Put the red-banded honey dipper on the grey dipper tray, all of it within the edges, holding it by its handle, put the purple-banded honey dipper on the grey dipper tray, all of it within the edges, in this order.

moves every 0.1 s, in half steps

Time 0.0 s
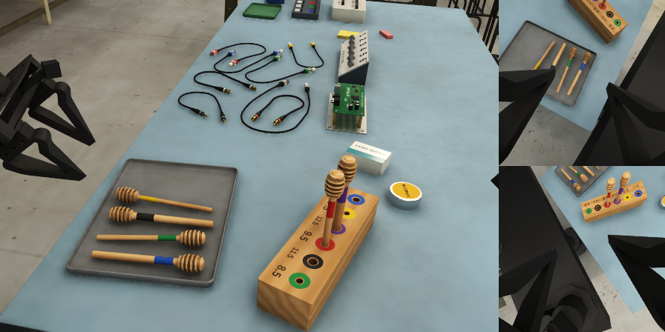C534 R553552328450584523553508584066 L459579368563577509515499401066

R498492502502500500500 L504486502502500496461
L516484501502500494500
L538482500502500490500
L570484499501502484500
L604490501501502480500
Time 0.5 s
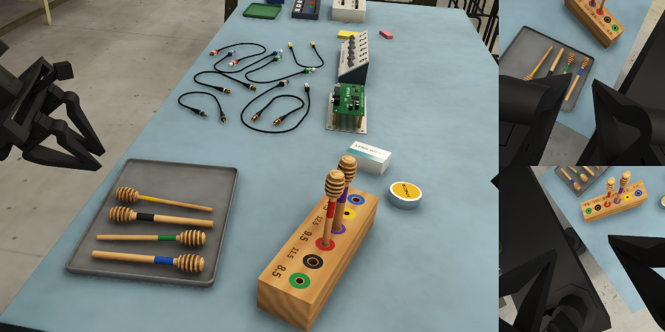C534 R553552328451584523553508584066 L464579367566575509515499401027

L630498502499502478500
L646506503499500478500
L654512508499502478500
L656518512501502478500
L657518516501504480500
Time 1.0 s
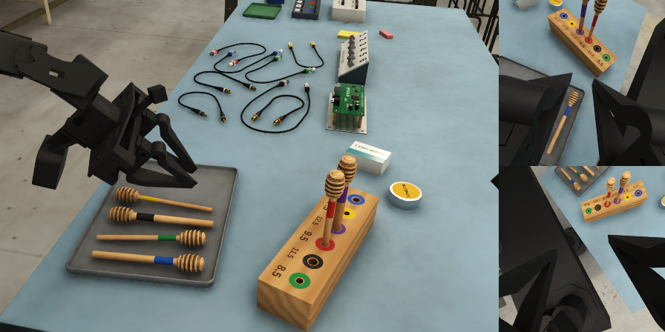C534 R553552328451584523553508584066 L492585369574567507512496401027

L655516516501504480500
L642510511499504482500
L620504506499504482500
L590494502501504486500
L562486501501504488500
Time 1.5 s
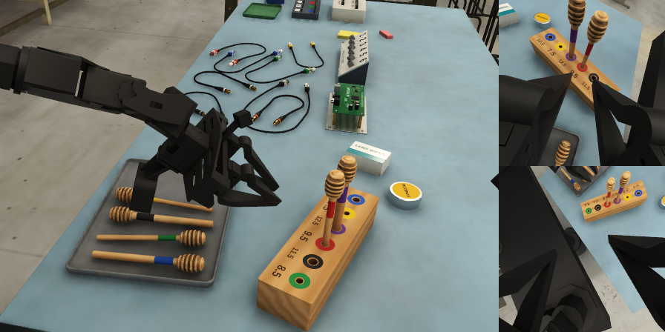C534 R553552328451584523553508584066 L515591371579561504509495401027

L540480500
hold
hold
hold
L512478499
L524482497
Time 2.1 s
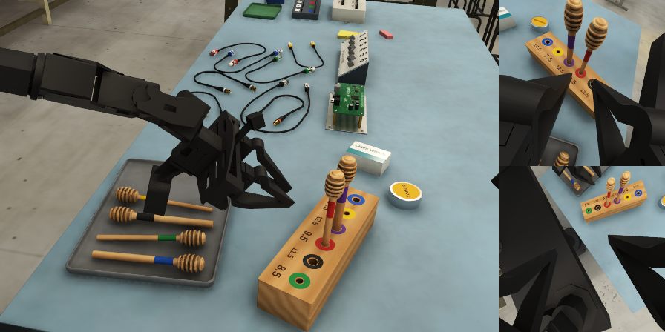C534 R553552328451584523553508584066 L518591371580560503508495400027

L540490498
L556500495
L568506495
L564506495
L554500497502502494500
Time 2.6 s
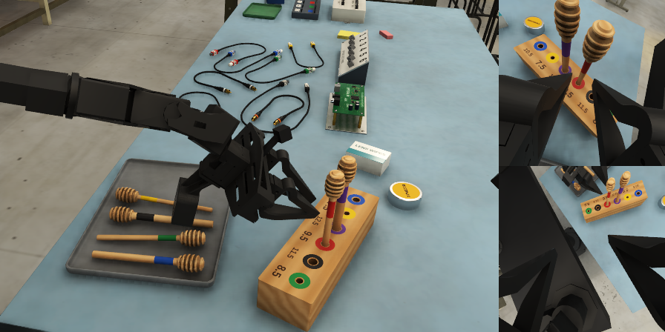C534 R553552328451584523553508584066 L527596370580560503509494401027

L540492498
L528486501
L518480501
hold
hold
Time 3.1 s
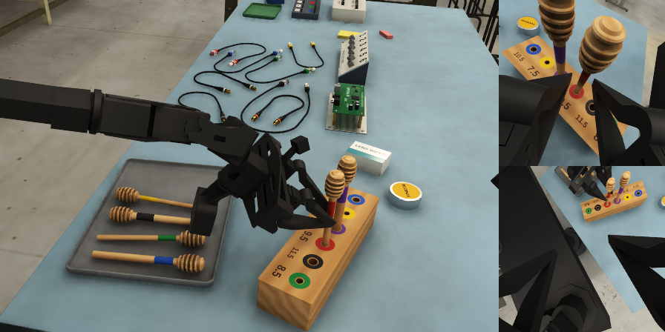C534 R553552328451584523553508584066 L531598370580560503508494401027

hold
L508474498500500494473
hold
hold
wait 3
L508468498
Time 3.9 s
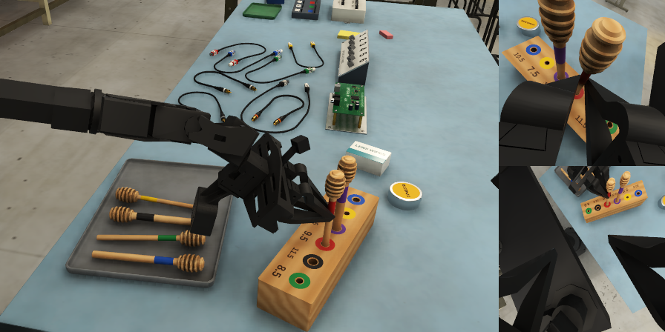C534 R553552328451584523553508584066 L531598370580560503508494401007

L508444496502500492500
L508414494503500488500
L506394492
L506376492
L504360492
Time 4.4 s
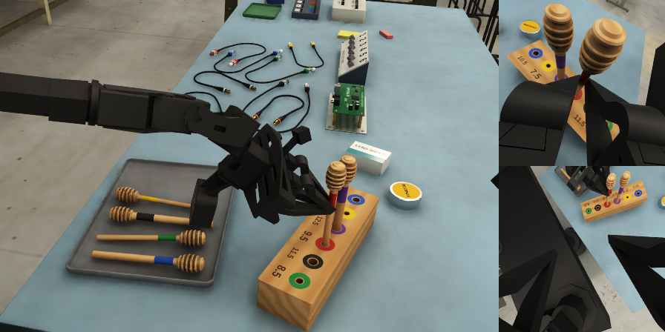C534 R553552328451584523553508584066 L531594370580560503509494401008

L504358494505502486500
L502368494
L502380496
L502398496
L502412498
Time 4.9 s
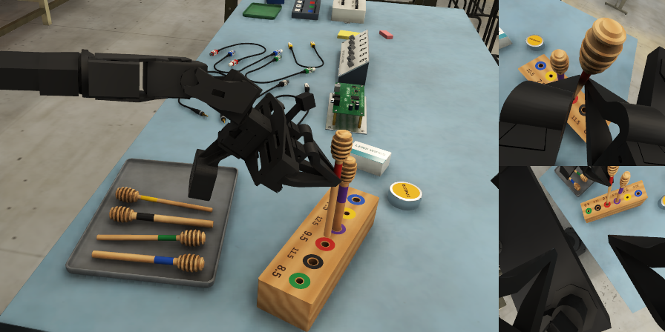C534 R553552328451584523553508584066 L531584370580560503508494401008

hold
hold
L498430500513506489500
L492438504525514489500
L482442509549530490500
L473448517569544491500
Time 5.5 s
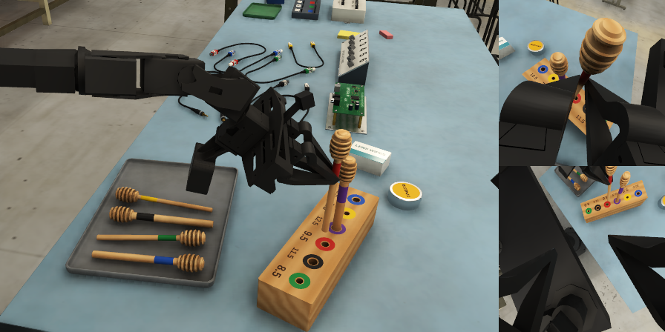C534 R553552328451584523553508584066 L530584370580560503500506400008

L463448528582552494500
L456448540588556494500
L445454549592556499500
L439462555592556501500
L431470559590556504500
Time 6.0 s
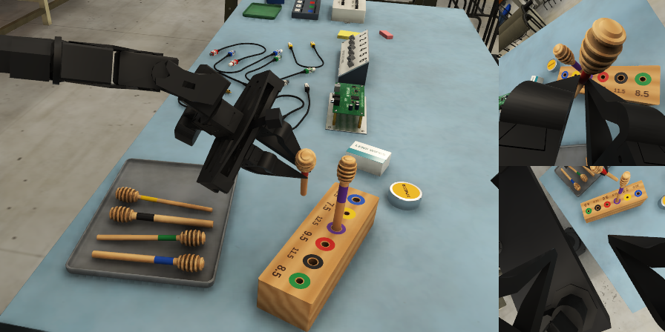C534 R553552328451584523553508584066 L521586376579561506459560431008

L425474562590556506500
L417480566588558510500
L412486570585558512500
L408494574581560516500
L408500576577562518500
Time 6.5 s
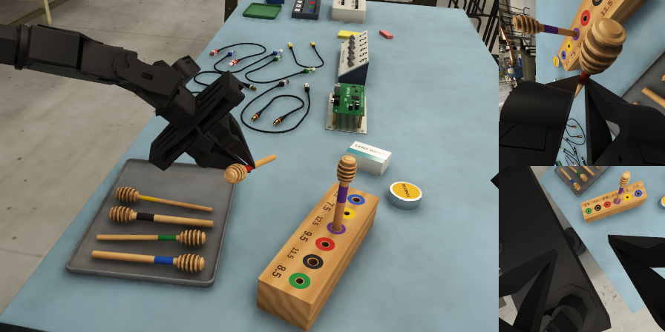C534 R553552328451584523553508584066 L505592389574567510433574502008

L406502575573566518500
L406506571569568519500
R500492500 L411522566565574519500
L417536560559576521500
L431532555557582517500
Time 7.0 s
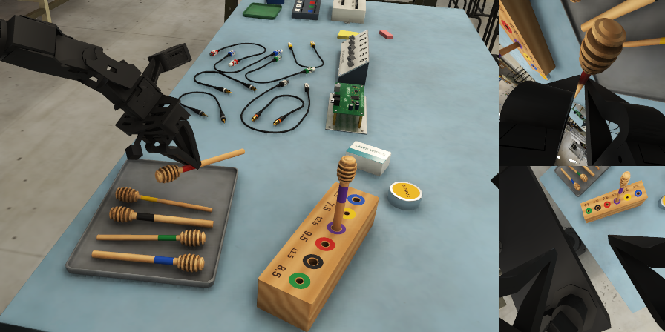C534 R553552328451584523553508584066 L486602403566575508442543569008

L445530551555584513500
L456538546554588509500
L466538540550586504500
L478538533536568500500
L491538524522544499500
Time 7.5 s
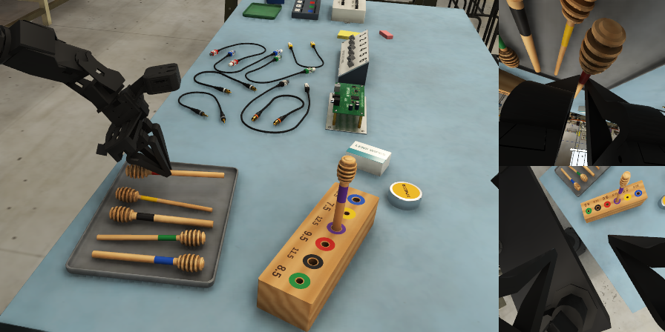C534 R553552328451584523553508584066 L476611411561579499490509599008

L499530514
L504518508
hold
hold
L504490506
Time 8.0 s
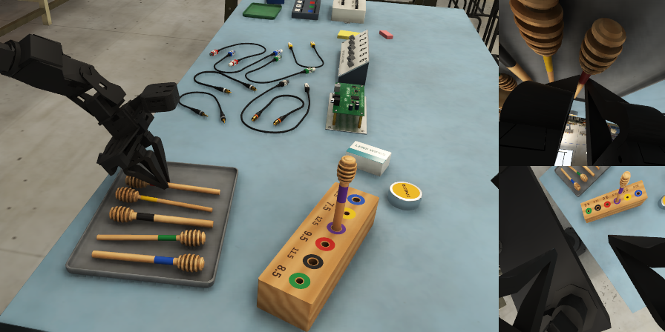C534 R553552328451584523553508584066 L474618412560580495504503600008

hold
L504490506502500498519
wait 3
L504484506
L508470506502498494500
L512454507504498492500
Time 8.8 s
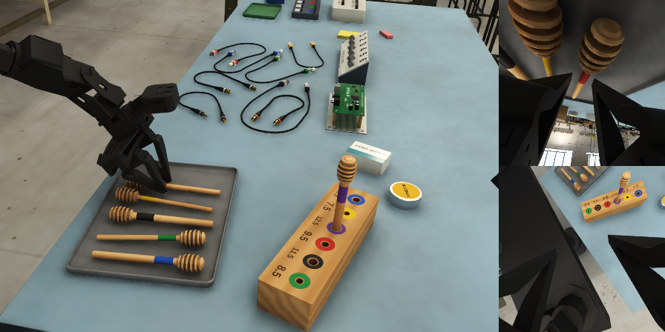C534 R553552328451584523553508584066 L474619412560580495504503600027

L516438507504500490500
L520422505508502490500
L524410499522510491500
L530406491542522494500
L541408480566538497500
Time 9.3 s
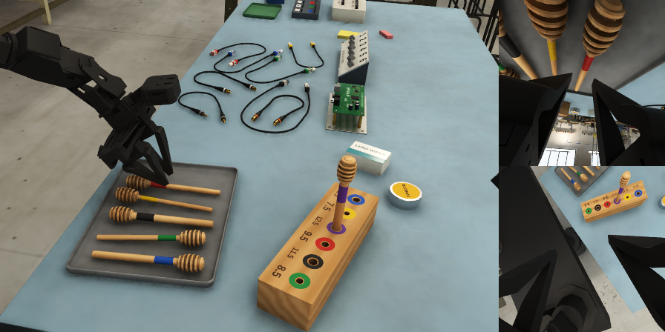C534 R553552328451584523553508584066 L475615412560580496506500600027

L552416467584552500500
L562422455594562501500
L573424450596566499500
L579422446596568497500
L581422444596570497500
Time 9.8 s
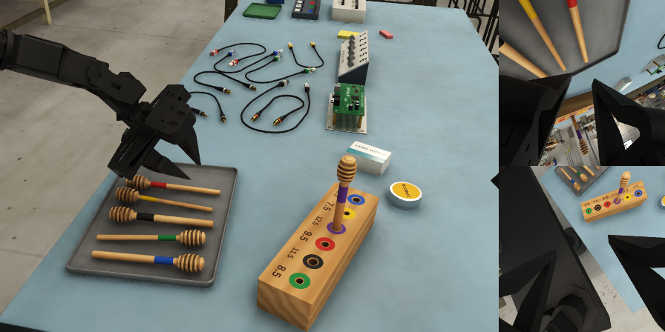C534 R553552328451584523553508584066 L486606404560578517543451576027

L585430438594572499500
L591438432590574500500
L596440429588576502500
L600440427588576504500
L596448429590574508500
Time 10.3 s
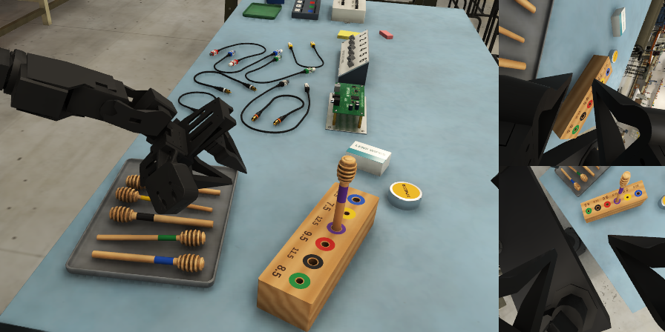C534 R553552328451584523553508584066 L504598389570566528569428496027

L592450430590572510500
L585454436591570515500
L577456444593566519500
L564460455589560520500
L552462463583550520500
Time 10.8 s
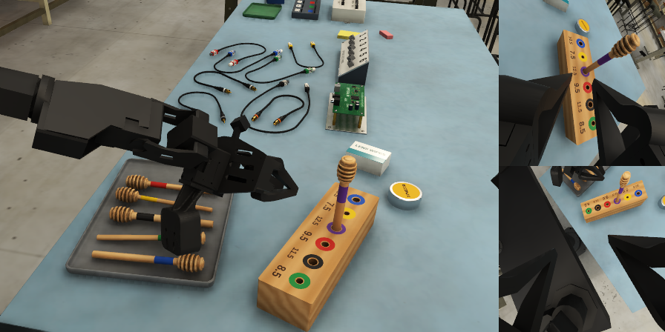C534 R553552328451584523553508584066 L519594376575558530557464427027

L537466474565538515500
L527468483544524508500
L518472493524512501500
hold
L510474502506502496500
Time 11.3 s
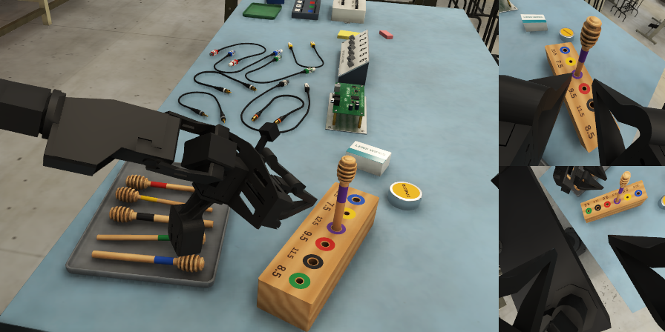C534 R553552328451584523553508584066 L523592372576556534545493411027

hold
hold
L519484511500500494500
L533492520498498494500
L551504531
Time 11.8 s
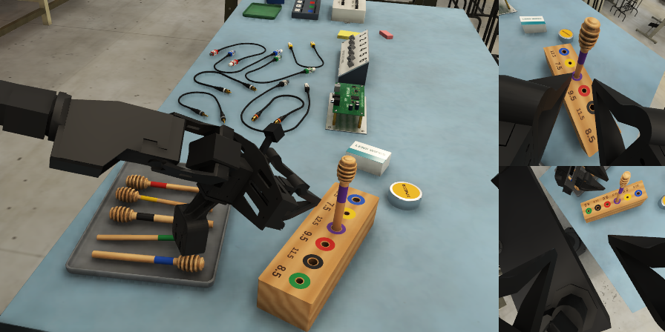C534 R553552328451584523553508584066 L525593373576556534544494410027

L560508539
L558506537
L549498530
L535488520
L525480511498498494500
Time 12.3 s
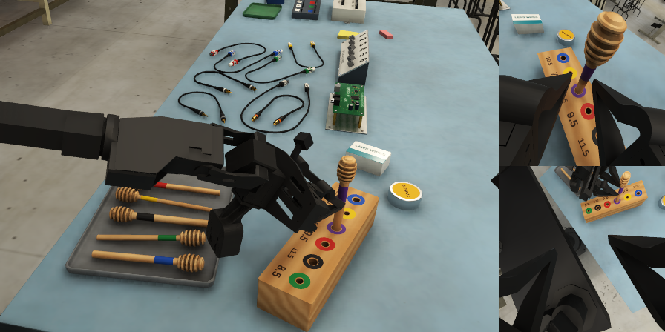C534 R553552328451584523553508584066 L534599379576556534545494411027

hold
hold
hold
hold
L506474504502500494473
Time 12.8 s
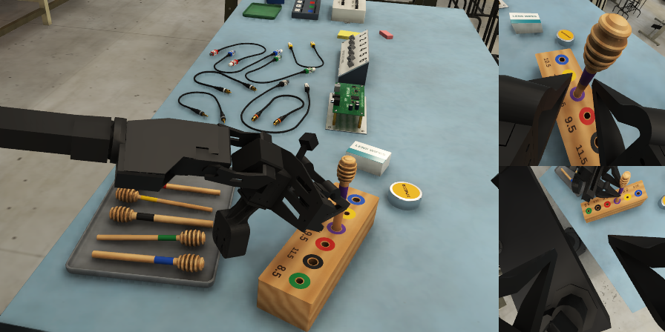C534 R553552328451584523553508584066 L536599379576556534546492411027

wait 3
L504470504
L504456500
L502438496500500490500
L504424494
L506408494503500486500
L504390494
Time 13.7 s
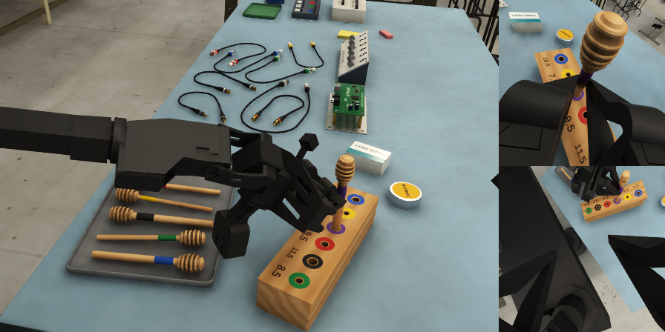C534 R553552328451584523553508584066 L536599379575557534546493411011

L506370494503502486500
L504352492
L502348492
L502360492
L502376492
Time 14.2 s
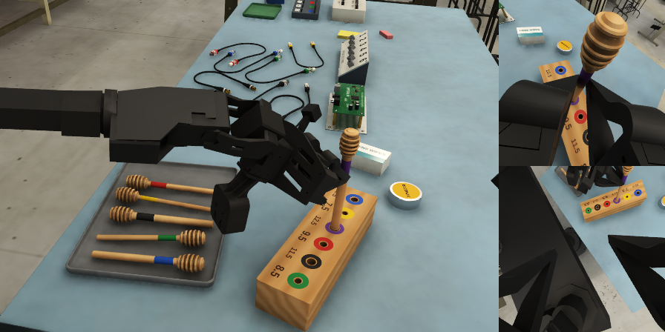C534 R553552328451584523553508584066 L535588378575556534545493411011

hold
L502408494
hold
hold
L492424508495496484500
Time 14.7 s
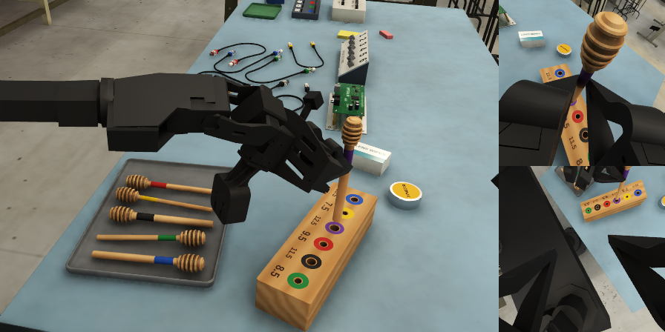C534 R553552328451584523553508584066 L535585378575556533545492411011

L481428519483488481500
L464434536457474474500
L449440554436460467500
L433444569420446462500
L422450578414438462500
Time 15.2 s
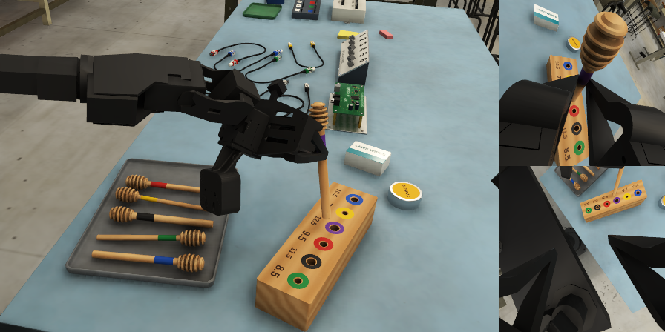C534 R553552328451584523553508584066 L527585385576558530561454435011

L412460580414436464500
L404470579415434468500
L400482579417430472500
L398492581417428476500
L398500579419428480500
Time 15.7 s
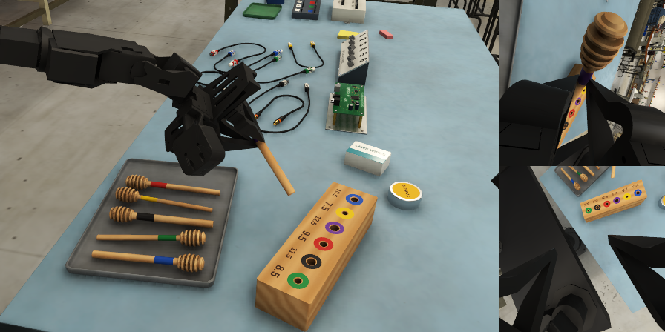C534 R553552328451584523553508584066 L507591401570565529566425508011

L396508575419428484500
L396526573416428490500
L400544569414426494500
L413542566414426494500
L425540562414428492500
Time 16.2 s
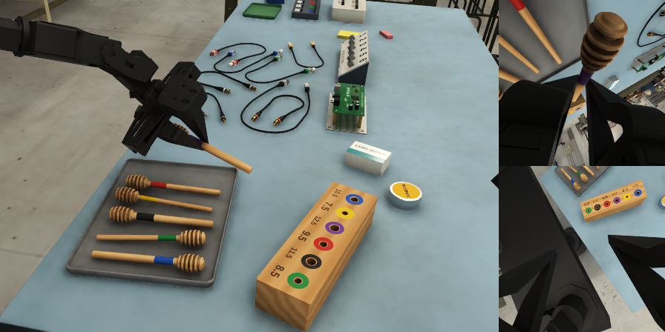C534 R553552328451584523553508584066 L489601414561577521543446572011

L433552553414432494500
L442552545422438492500
L460544536442452495500
L479536525464470496500
L495522512
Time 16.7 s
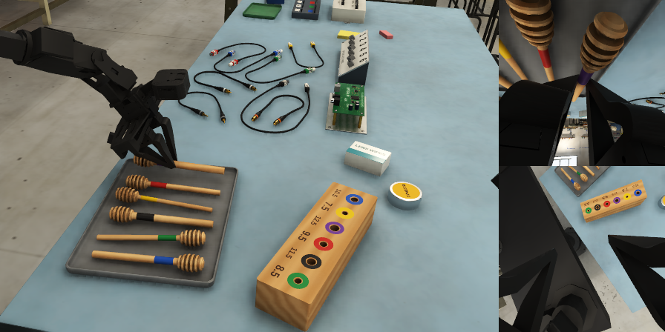C534 R553552328451584523553508584066 L476615422556583504506490599011

L504510502
L506498502
hold
hold
hold
L504490502500500498516
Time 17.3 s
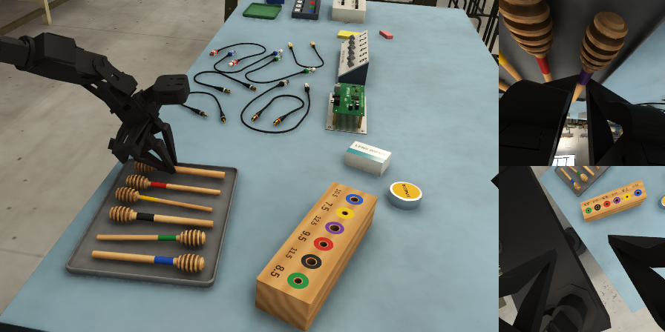C534 R553552328451584523553508584066 L476618422557582503505493600011

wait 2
L504488504
L504484504
L508468506504498494500
L510450506506498492500
L514430507506500490500
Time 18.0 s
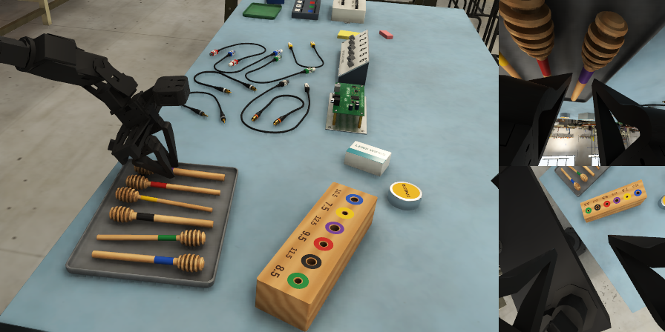C534 R553552328451584523553508584066 L476618422557582503505494600027

L514410505508500490500
L506386492506502490500
L493366480506502492500
L468348464
L444346453
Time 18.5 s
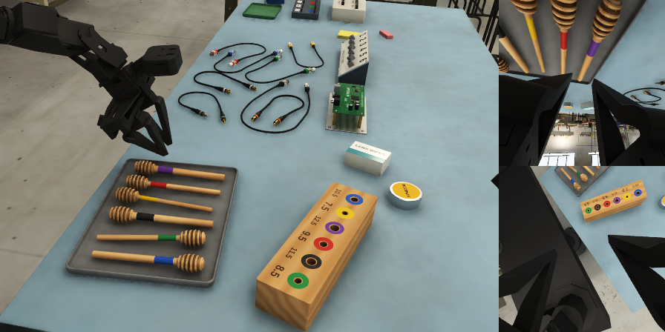C534 R553552328451584523553508584066 L473603418558582502505494600027

L432360453
L432382459
L445414471504498496500
L463438480
L481456489
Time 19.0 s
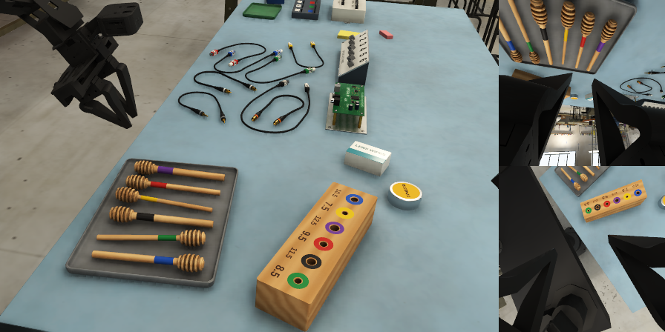C534 R553552328451584523553508584066 L462589411558582503505493600027

hold
hold
hold
hold
hold
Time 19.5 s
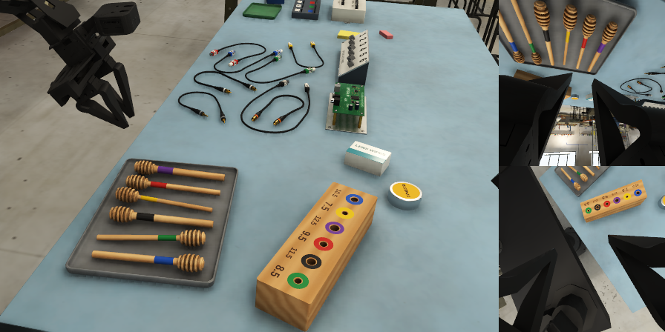C534 R553552328451584523553508584066 L462588411558582502505493600027

hold
hold
hold
hold
hold
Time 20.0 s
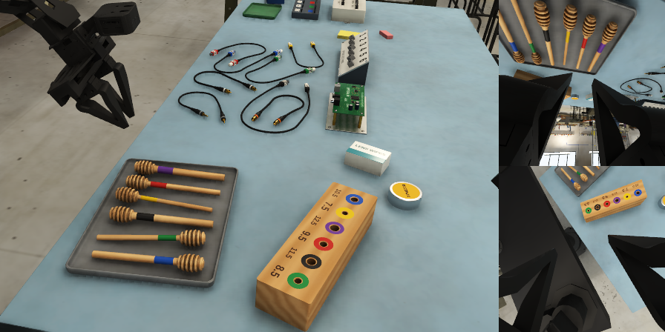C534 R553552328451584523553508584066 L462588411557582502505493600027

done
